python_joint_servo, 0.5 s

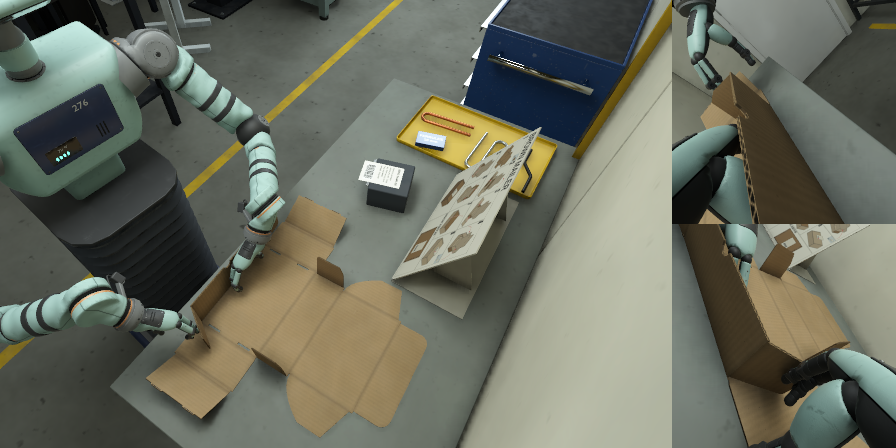R joints 23 30 -25 115 62 -91 32, 440 -126 879, 0 0 -100, 78 62 0, 56, tips 13 7 105, 18 84 106, 4 66 105. L joints 31 30 -33 97 88 -83 -17, 431 88 833, 1 -2 -100, -17 98 -2, 81, tips 13 19 99, 18 -83 105, 4 -81 104. Torso joints 289. Base. Camera 926 -173 1773, -36 45 -81, 77 64 1
right.servo_j([0.399, 0.522, -0.437, 2.002, 1.089, -1.592, 0.552])
right.gripper.move(0.056)
right.move_thumb(0.013, 0.007, 0.105)
right.move_index(0.018, 0.084, 0.106)
right.move_middle(0.004, 0.066, 0.105)
left.servo_j([0.535, 0.531, -0.575, 1.688, 1.533, -1.455, -0.292])
left.gripper.move(0.081)
left.move_thumb(0.013, 0.019, 0.099)
left.move_index(0.018, -0.083, 0.105)
left.move_middle(0.004, -0.081, 0.104)
torso.move(0.289)
base.move(0.000, 0.000, 0.000)

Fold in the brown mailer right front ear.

right.servo_j([0.399, 0.523, -0.437, 2.004, 1.088, -1.592, 0.553])
right.gripper.move(0.047)
right.move_thumb(0.013, 0.012, 0.105)
right.move_index(0.018, 0.087, 0.105)
right.move_middle(0.004, 0.057, 0.105)
left.servo_j([0.534, 0.531, -0.575, 1.689, 1.533, -1.453, -0.293])
left.gripper.move(0.070)
left.move_thumb(0.013, 0.000, 0.105)
left.move_index(0.017, -0.080, 0.106)
left.move_middle(0.003, -0.084, 0.106)
